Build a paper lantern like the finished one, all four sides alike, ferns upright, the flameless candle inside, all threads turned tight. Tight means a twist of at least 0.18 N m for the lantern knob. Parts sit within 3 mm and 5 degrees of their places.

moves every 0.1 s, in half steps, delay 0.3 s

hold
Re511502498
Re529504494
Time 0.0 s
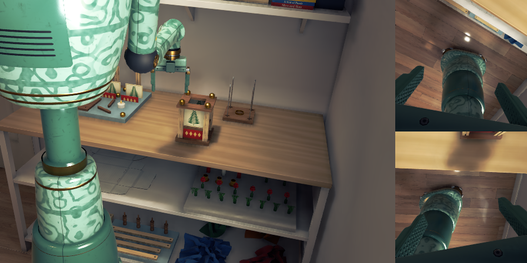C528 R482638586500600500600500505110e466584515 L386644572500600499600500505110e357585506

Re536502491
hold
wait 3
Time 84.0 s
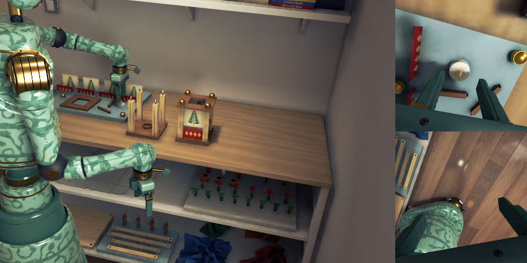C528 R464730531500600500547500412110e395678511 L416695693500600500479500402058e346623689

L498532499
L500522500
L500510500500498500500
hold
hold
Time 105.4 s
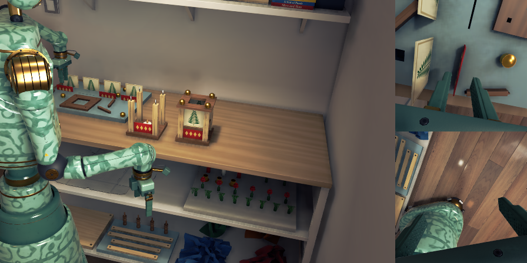C528 R464730531500600500547500412110e394678511 L332695735501600500476500403030e298601685

hold
L500512500500500503500
L498524499
L500526497
L501520498
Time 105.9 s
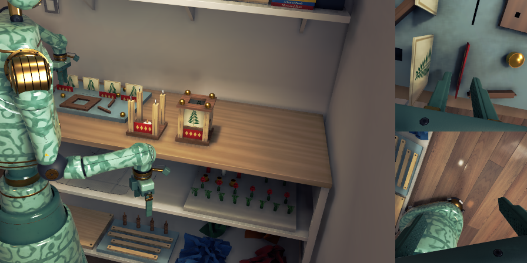C528 R464730531500600500547500412110e394678511 L332697736501600500476500403030e299602685

L500510500500498500500
hold
hold
L498500499500500500470
hold
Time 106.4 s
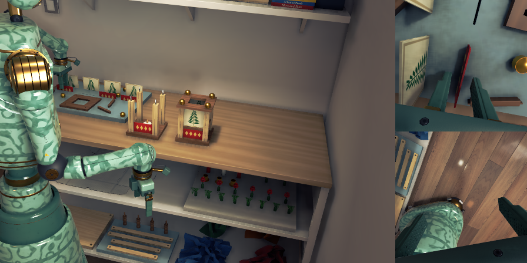C528 R464730531500600500547500412110e394678511 L332703736500600500477500403030e301604686

hold
hold
L501496498
L501478498
L501458498
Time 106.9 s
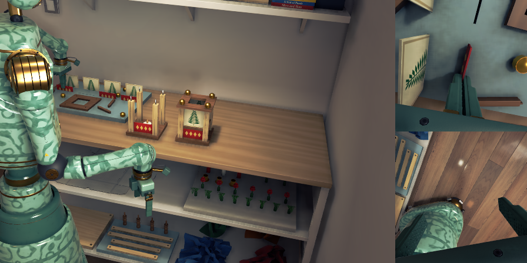C528 R464730531500600500547500412110e394678511 L331703736500600500477500403001e301604686

L504442498
L513438492
L534448477
L557458462
L575466451498500499500
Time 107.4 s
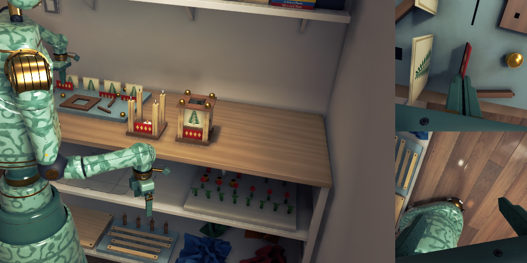C528 R464730531500600500547500412110e394678511 L332693735500600500477500403001e297599684

L584470445
L588474443500498497500
L590474441
L590472441
L588472443498500499500
